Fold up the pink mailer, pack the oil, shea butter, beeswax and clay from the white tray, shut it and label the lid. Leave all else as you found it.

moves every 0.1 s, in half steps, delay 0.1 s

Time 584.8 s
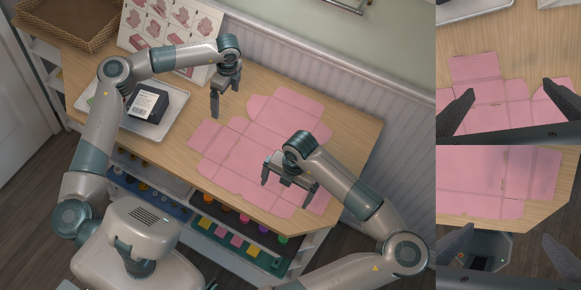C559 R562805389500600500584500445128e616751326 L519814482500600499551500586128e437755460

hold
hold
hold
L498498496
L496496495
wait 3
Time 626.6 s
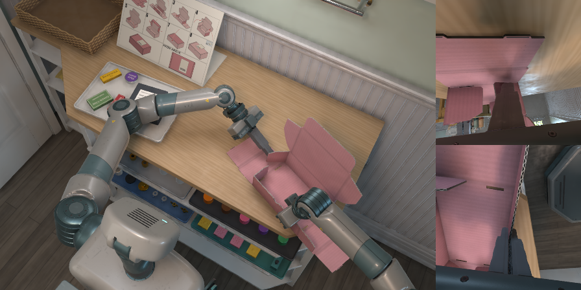C559 R565835385484595528420505440002e626779299 L561836439563556447565500576000e436805460

L558498424502506501500
L578506447499506502500
L586512467
L565510484500504500500
L536506494
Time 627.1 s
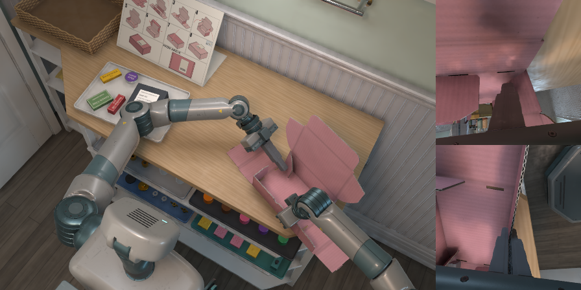C559 R565835385485595528420505440002e626779299 L574836426560557444568501574000e451805456

hold
L493498503
L450484516503500500500
L399470532507502500500
L367460558524516500500
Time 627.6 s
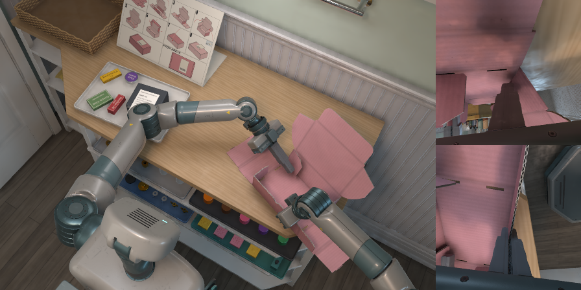C559 R565835385484595528420505440002e626779299 L573836427560558445568499573000e446804458

L364460569542534500509
L401460548559546500500
L438464515568552501506e498410513
L466462489572552501500
L478462480575552501507
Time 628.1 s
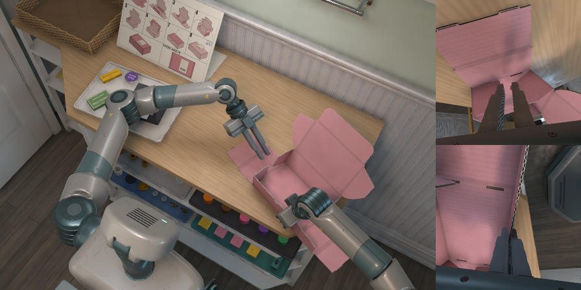C559 R565835385485595528420505440002e626779299 L552828436548575454584477550014e436789462

L482460477575550501500
L483460479575550501507
L482460480575550501500
L485462480575550501508
L492476480573550500500
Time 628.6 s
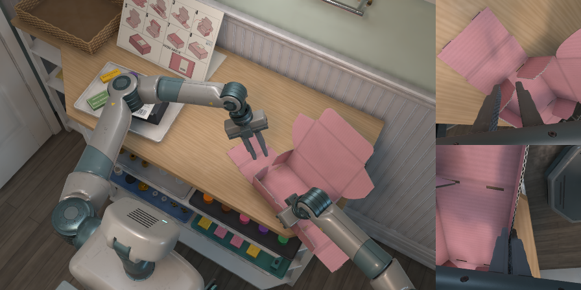C559 R565835385485595528420505440002e626779299 L548820431537592485593463499036e443771461

L499492480573552497509
L507504480571554496500
L508508481569554495509
L509508480568554496500
L509508480568554496506
